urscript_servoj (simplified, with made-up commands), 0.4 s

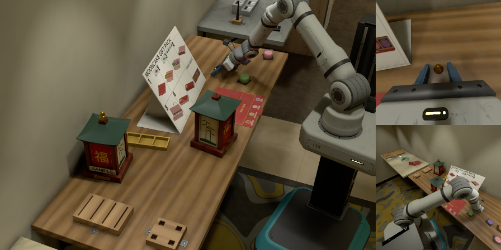R joints 114 54 96 111 26 41, -132 -672 16, 15 -70 -70, -98 -21 0, 44. Torso joints 513. Base. Camera 1570 300 1242, -65 -43 -62, -56 83 1
servoj([1.9819, 0.9424, 1.6767, 1.9308, 0.4597, 0.7120])
rq_move(153)
set_torso([0.513])
set_base([0.000, 0.000, 0.0000])

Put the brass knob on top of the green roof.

servoj([1.9805, 0.9464, 1.6740, 1.9374, 0.4602, 0.7061])
rq_move(250)
